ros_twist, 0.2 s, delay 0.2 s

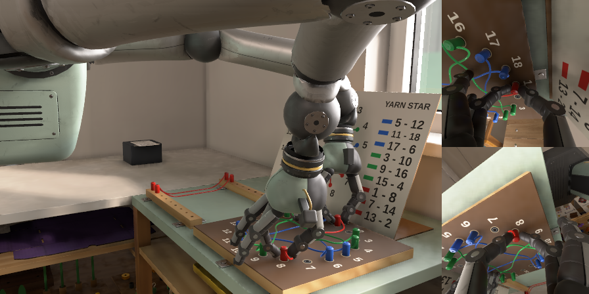R 425 -189 41, 1 27 -96, -96 28 7, 10, tips 0 -13 144, 23 78 145, 0 14 146, -23 79 145. L 606 -90 41, -13 -24 -96, 97 -23 -8, 10, tips 0 14 144, 23 -78 145, 0 -14 147, -23 -78 145. Base. Camera 98 -721 313, 37 91 -17, 93 -37 0

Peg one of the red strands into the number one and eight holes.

right_twist: {linear: {x: -0.008, y: 0.040, z: 0.135}, angular: {x: 0.01, y: 0.00, z: -0.09}}
right_gripper: {position: 0.024}
right_thumb: {thumb_x: 0.000, thumb_y: -0.010, thumb_z: 0.005}
right_index: {index_x: 0.000, index_y: 0.043, index_z: -0.028}
right_middle: {middle_x: 0.000, middle_y: 0.004, middle_z: 0.005}
right_ring: {ring_x: 0.000, ring_y: 0.053, ring_z: -0.033}
left_twist: {linear: {x: -0.001, y: 0.026, z: 0.134}, angular: {x: 0.01, y: 0.00, z: -0.05}}
left_gripper: {position: 0.025}
left_thumb: {thumb_x: 0.000, thumb_y: 0.005, thumb_z: 0.005}
left_index: {index_x: 0.000, index_y: -0.042, index_z: -0.022}
left_middle: {middle_x: 0.000, middle_y: 0.001, middle_z: 0.001}
left_ring: {ring_x: 0.000, ring_y: -0.053, ring_z: -0.036}
cmd_vel: {linear: {x: 0.000, y: 0.000}, angular: {z: 0.00}}
